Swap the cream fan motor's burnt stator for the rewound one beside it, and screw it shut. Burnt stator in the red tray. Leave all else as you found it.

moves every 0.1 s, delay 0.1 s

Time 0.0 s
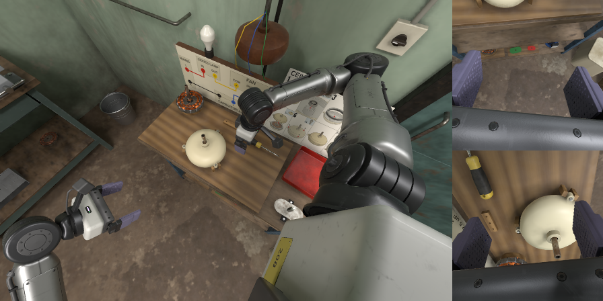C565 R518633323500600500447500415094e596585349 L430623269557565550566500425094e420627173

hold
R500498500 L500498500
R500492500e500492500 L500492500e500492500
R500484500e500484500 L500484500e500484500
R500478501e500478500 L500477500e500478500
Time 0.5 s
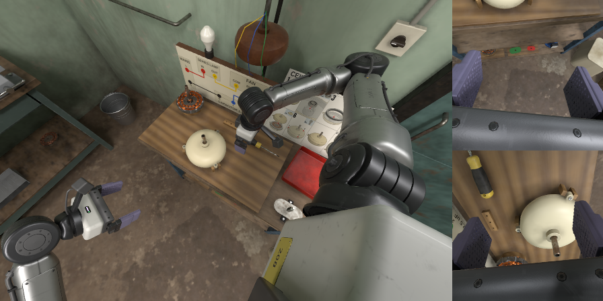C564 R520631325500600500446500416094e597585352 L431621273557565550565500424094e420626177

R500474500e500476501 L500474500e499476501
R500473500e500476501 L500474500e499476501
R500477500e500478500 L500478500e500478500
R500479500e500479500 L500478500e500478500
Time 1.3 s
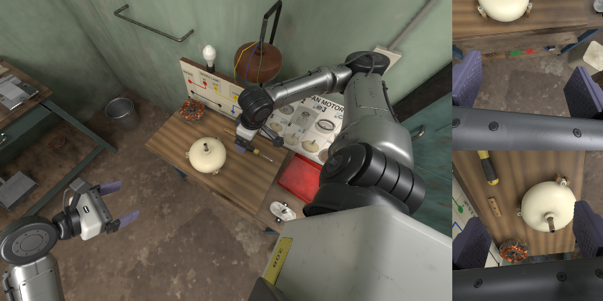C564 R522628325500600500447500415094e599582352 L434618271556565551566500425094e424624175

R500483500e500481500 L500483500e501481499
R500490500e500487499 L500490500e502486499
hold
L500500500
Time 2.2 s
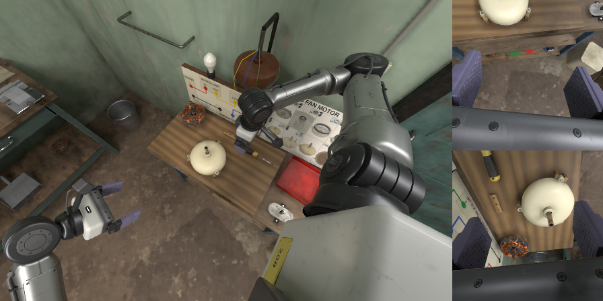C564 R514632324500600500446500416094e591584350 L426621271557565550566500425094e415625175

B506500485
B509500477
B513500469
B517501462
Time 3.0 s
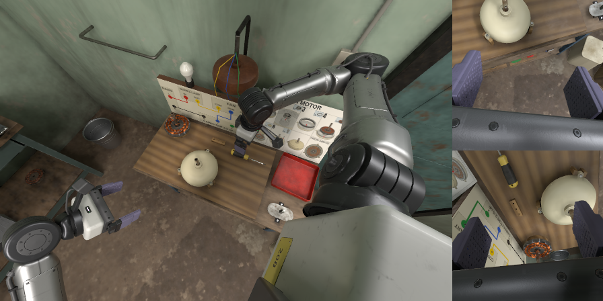C564 R519634327500600500445500416094e595586353 L430623275558565549564500424094e420627177

B533507431
B535509426
B537512422
B538515419
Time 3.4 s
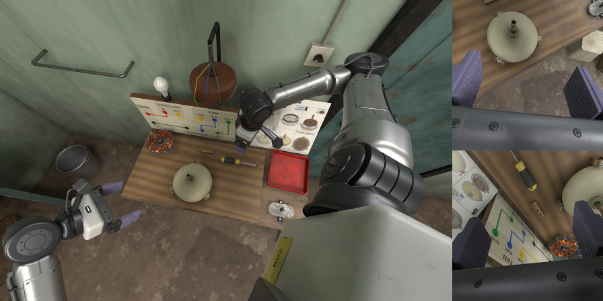C564 R521634326500600500445500417094e597587352 L432624274558565549564500423094e423628175

B539518417
B538521415
B538523414
B537525414
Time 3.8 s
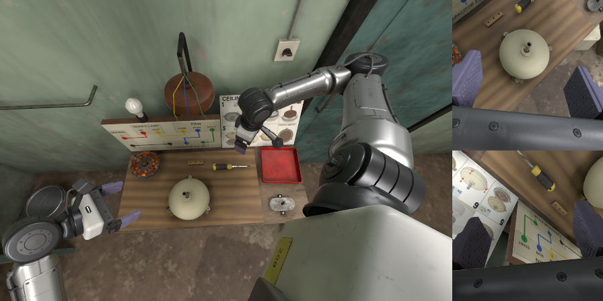C564 R519636326500600500443500418094e595588351 L429625277559565547562500422094e418629178

B534528414
B531529416
B529530418
B526530422
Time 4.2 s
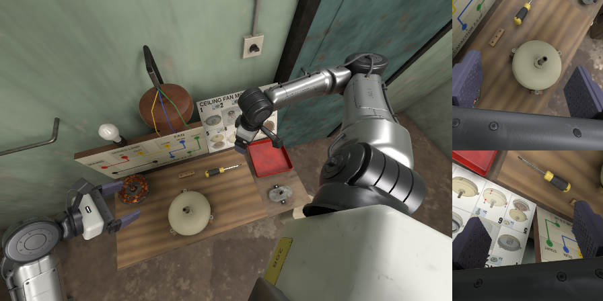C564 R521634322500600500445500416094e596586350 L432624270558565549565500424094e424628172

B522530425
B519529429
B516527433
B513525439
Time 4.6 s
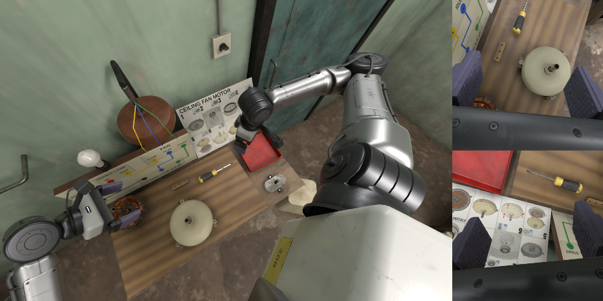C564 R520632323500600500445500417094e596584350 L430622272558565548564500423094e420626175

B510522445
B508519452
B506517459
B505514467
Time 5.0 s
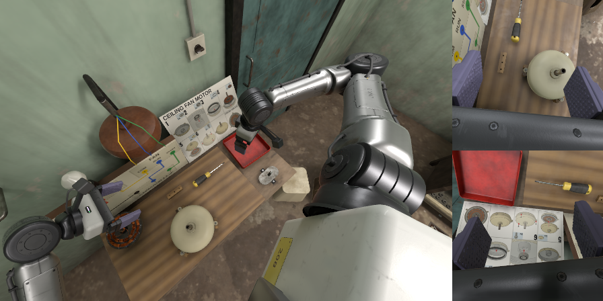C565 R522633324500600500447500415094e598586352 L434623270557565550566500425094e425627174

B503511474
B502507482
B501504490
hold
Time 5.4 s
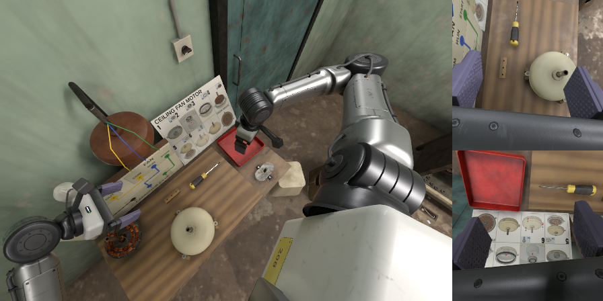C565 R521633324500600500448500415094e598586352 L434623270556565551567500426094e425627174

hold
hold
hold
R492508503501495504500 L496513501504497506500
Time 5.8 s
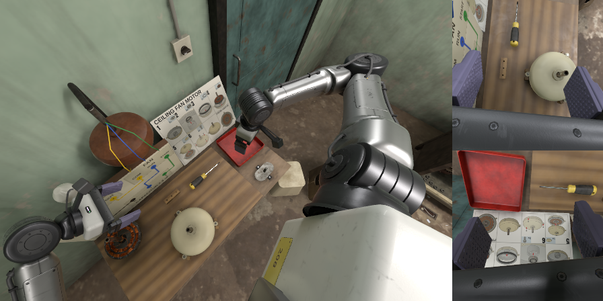C565 R521633324500600500448500415094e598586352 L434623269556565551567500426094e425627173

R484517507502489508497 L492526502508494512495
R481523509503486511500 L491533500510493517500
R480524510505484512495 L490532500511494519493
R479524511506482512500 L490531499511495522500
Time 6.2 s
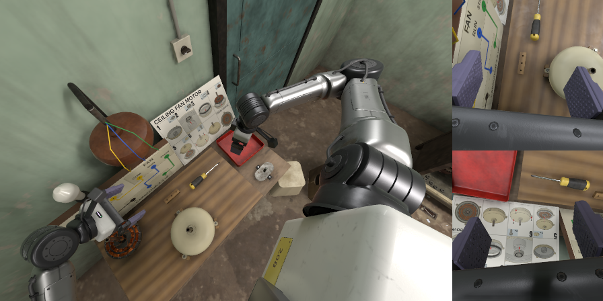C565 R515641327488599502462498407092e598589351 L431633270539568562571521432093e428631168

R479525511508481512500 L490529497512496524496
R479526511510479512500 L491525494513497527500
R479526511512476513497 L492520493514498529500
R479525510514474513500 L495513493514501531500
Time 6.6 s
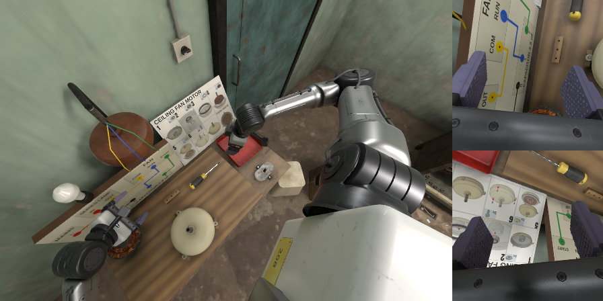C565 R507650331472596507487503401089e598595349 L427644269515566574562552441085e435637158

R480524510516473512500 L497508493514503533496
R480522508518472512500 L501501492515504535500
R480521506520470512500 L504494492516505537500
R481520504523468512500 L509487493516507539500
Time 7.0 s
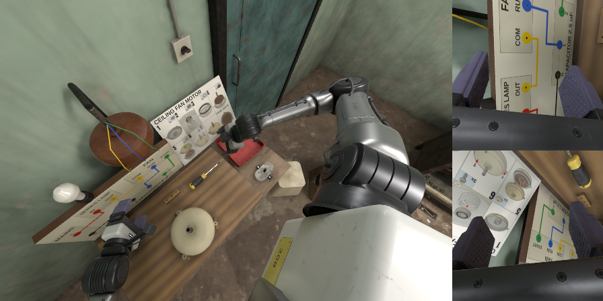C565 R497661335449585513527530409086e598601347 L426647265487546588520588457081e444641147

R481518503525467512496 L513481494516508540495
R481516500526465512500 L518476494516510542500
R482514497528465512494 L523473494516510543500
R483512494529465512500 L527471495516511545500
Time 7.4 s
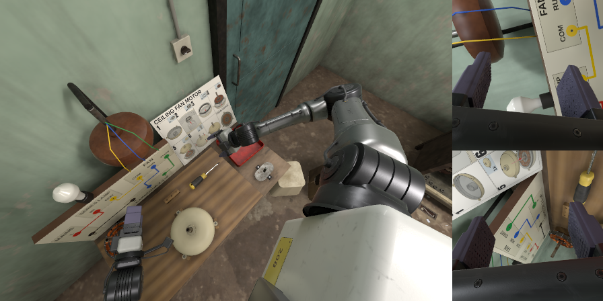C565 R489669336429570510556564448080e597606345 L432638262480514597460589479076e451643138

R484511492530465512500 L532471495516512545496
R485509491532465512500 L534472495517512546500
R486509489532465512500 L536476494516513547500
R488510488532465511500 L538481494516513548500
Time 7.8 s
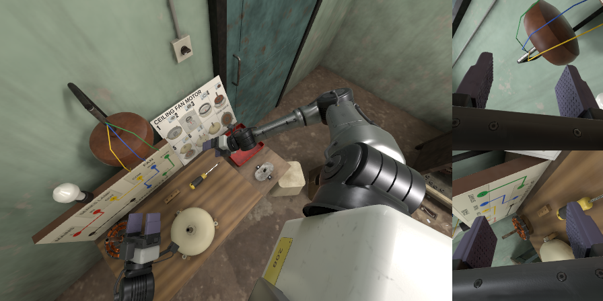C565 R482673332415553497553584512080e594611344 L446627260499483599411545507072e452642134

R489510488532465511496 L538487495515513547495e486492502
R492511488532465511500 L537494496514513547500e484491506
R495512489531466511494 L534501496513513547500
R496513489530467511500 L528508496512513546500
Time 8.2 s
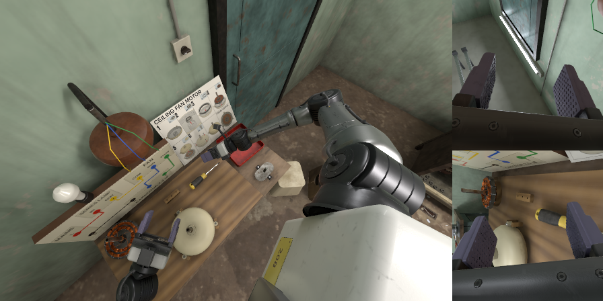C565 R478678327414545476517570569080e588613345 L462622258533474591407475527067e447639134

R497514490529468510500 L523514497510513545496
R500515492527469509500 L517519499508513543500
R501515495525470509500 L511522501507512542500
R503516497523471508500 L505525501505511540500
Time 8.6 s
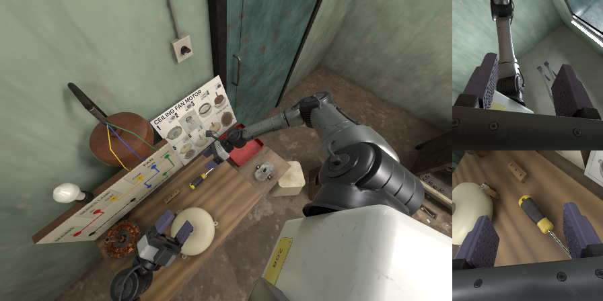C565 R478684323424547456470536589074e581616345 L471629257561494579448421533063e436632139

R504516498521473506496 L499526501504511538495
R505515500520475505500 L493526501502511535500
R505513501517478505500 L489525502500510532500
R504508501509487503500 L486524502499508530500
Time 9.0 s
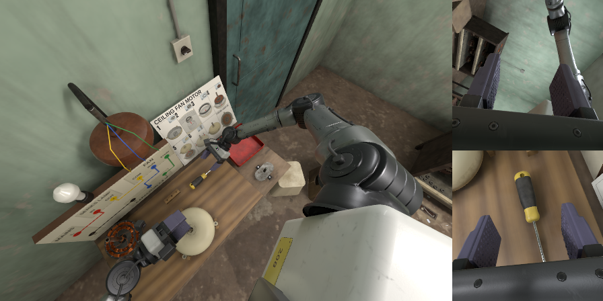C565 R479691323438555444435505576070e576618346 L471640258567526569502406533058e425622145

R502503500503495501500 L485521502499507526500
L490512501499504516500
L497504500499502506497
L500501499499500501497
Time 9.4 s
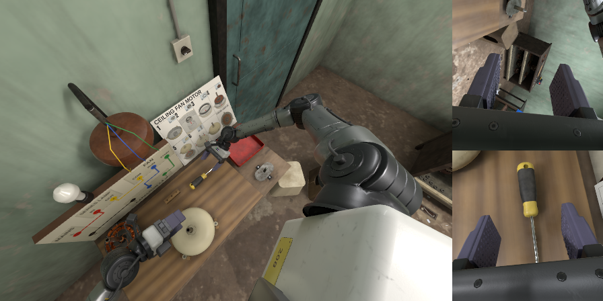C565 R480692323442557442429500571070e574619346 L466646258562546564533411533058e418614150

L500500500500500499497
hold
hold
hold
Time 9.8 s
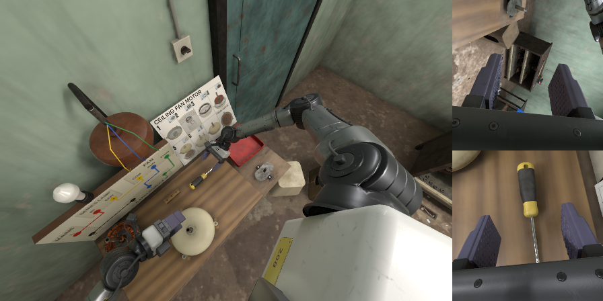C565 R480692323442557442429500571070e574619346 L466647258562546563532411533055e418614150

R498510498500500500484
R496520495500500500464
R494528492
R494530493500500500463 L500500499
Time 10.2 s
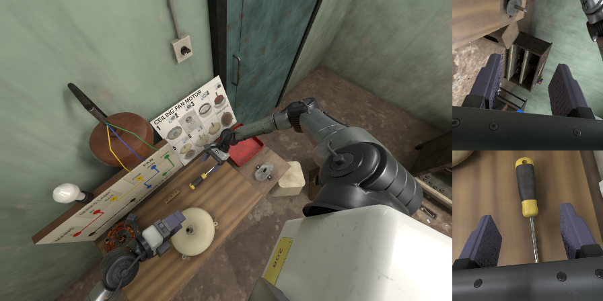C565 R479698321442557442429500571063e572622344 L466647258562546563532411533055e418614150

R496527495e486516490
R497522497
R498518499
R499515499
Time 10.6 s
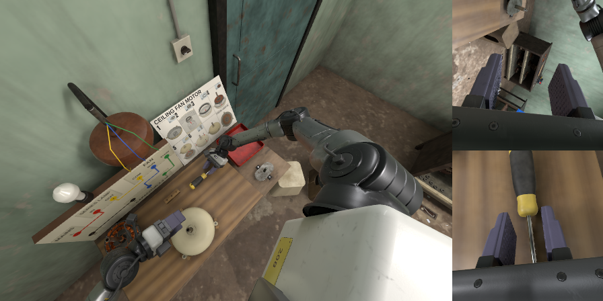C565 R477708320442557442429500571031e567629339 L466646258562546563532411533055e418614150

R500509499
hold
hold
R500500500500500500469
hold
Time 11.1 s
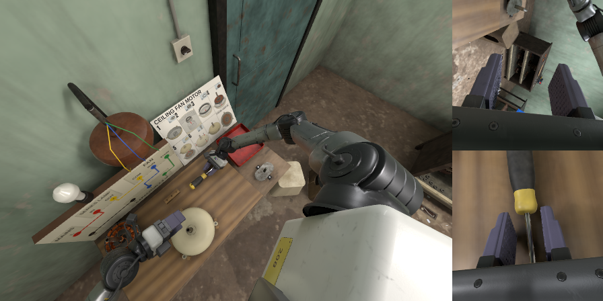C565 R477711319442557442429500571031e565631337 L466646258562546563532411533055e418614150

hold
hold
hold
hold
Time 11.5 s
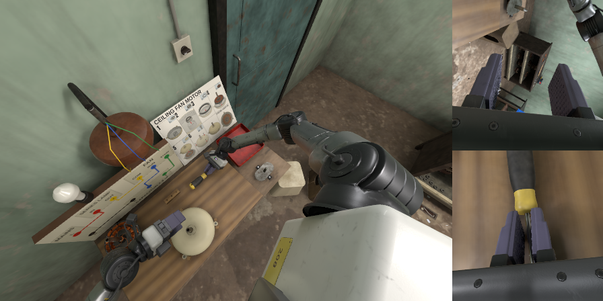C565 R477711319442557442429500571007e565631337 L466646258562546563532411533055e418614150

hold
hold
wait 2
R500491500
R500481500
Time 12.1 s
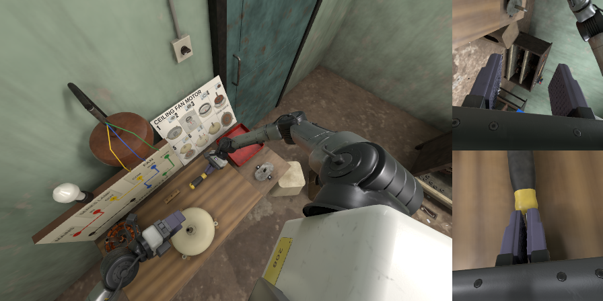C565 R477711319442557442429500571005e565631337 L466646258562546563532411533055e418614150

R500472499
R501466495499500501500
R503463487497500503500
R505461479495500505500
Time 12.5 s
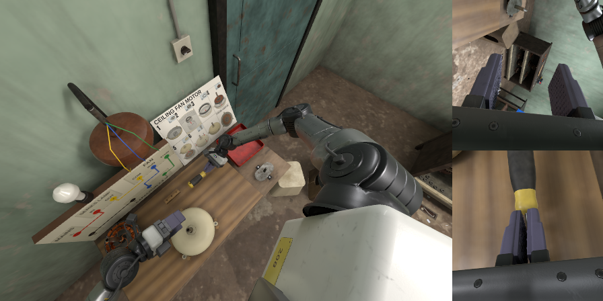C565 R477701318442557442430500571005e569625342 L466646258562546563532411533055e418614150

R506462470493499507500
R508463465492499508500
R509464462491500508500
R509464461491500509500
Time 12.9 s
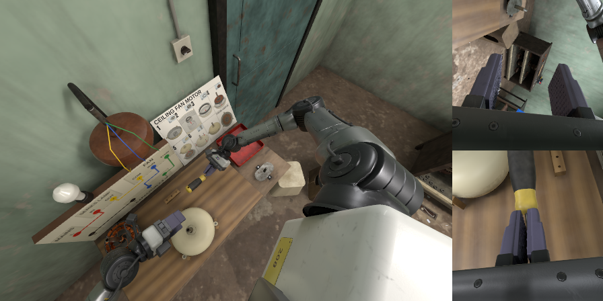C565 R480685307437546437429500571005e578620344 L466646258562546563532411533055e418614150

R508464461491499509500
R508464461491499509500
R509465464492500508500
R508469467492500508500
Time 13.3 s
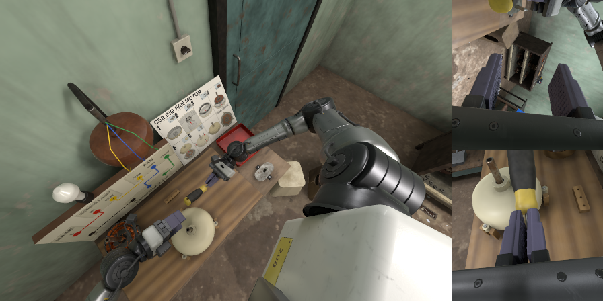C565 R484670291433530432429500570005e586620342 L466646258562546563532411533055e418614150

R506476475494500506500
R504484482496500504500
R502492492
R501497498499499501500
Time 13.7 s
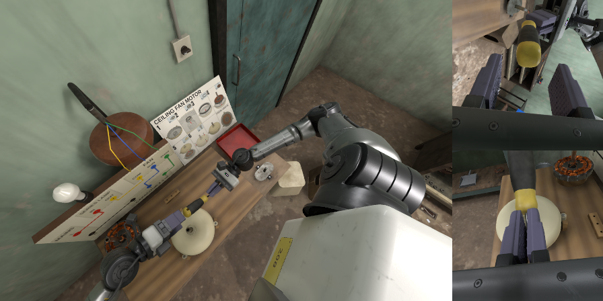C565 R487659279431519430429500571005e590621339 L466646258562546563532411533055e418614150

hold
R499500500
L501501501
L507503505
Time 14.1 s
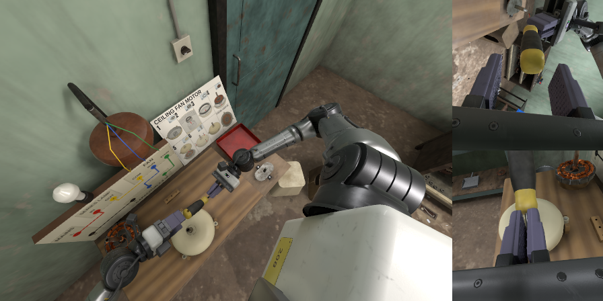C565 R487658279431518430429500570005e590622338 L466646258562546563532411533055e418614150

L513505510
L518507515
L518509517
L518510516
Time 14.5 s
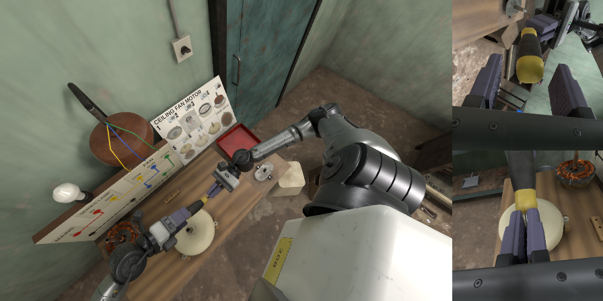C565 R487659279431518430429500570005e590622338 L470648262562546563532411533055e419616155

L516510515
L513509513
R500500500 L510508510500500501500
L506505506
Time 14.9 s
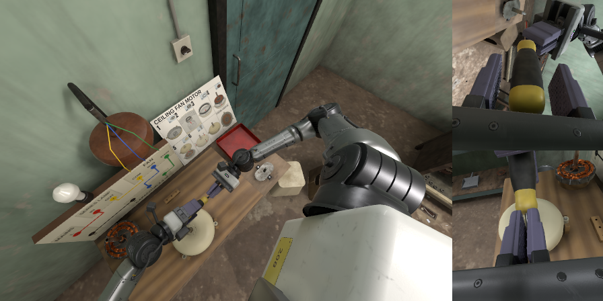C565 R487659279431518430429500570005e590622338 L477653269562546563532411533055e421621163

hold
hold
L500500500500500500460
L500500500500500500460
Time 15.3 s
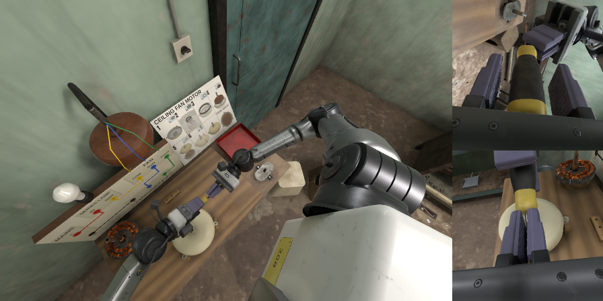C565 R487659279431518430429500570005e590622338 L478654270562547563533412533055e421622165

L500500500500500500460
L500500500500500500460
L500500500500500500460
L500500500500500500466
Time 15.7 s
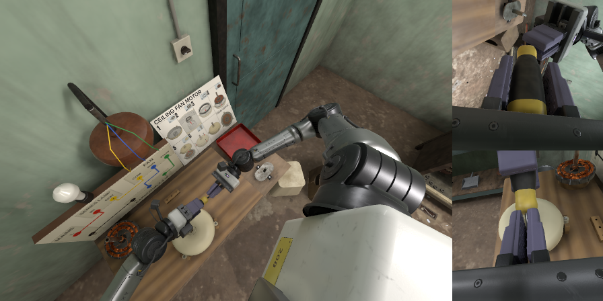C565 R487659279431518430429500570005e590622338 L478654270562547563533412533030e421622165

hold
hold
hold
hold
R500500500500500500537
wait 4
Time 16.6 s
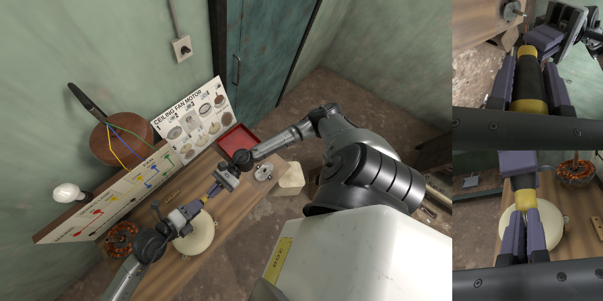C565 R487659279431518430429500570005e590622338 L478654270562547563533412533029e421622165

hold
hold
hold
hold
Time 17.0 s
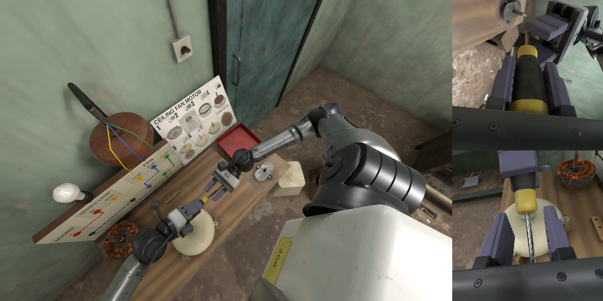C565 R487659279431518430429500570041e590622338 L478654270562547563533412533029e421622165

hold
R503500503
R509500508
R516500516e515488501
R523501523e521483501
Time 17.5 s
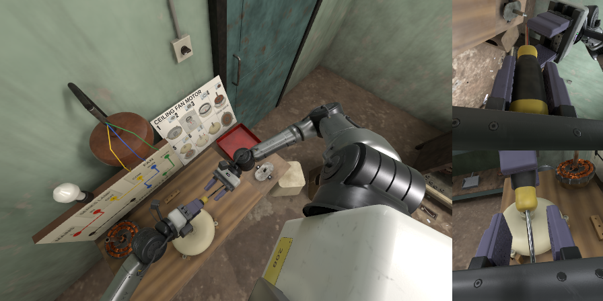C565 R488659280431518430429500570042e592621338 L478654270562547563533412533029e421622165

R527505527499501501518e524484498 L497499500505505508500
R529510528498501502500 L492497498514515523500
R528516527497502503540 L485494496519524535500
R525520526497502504540 L479492496517529541500
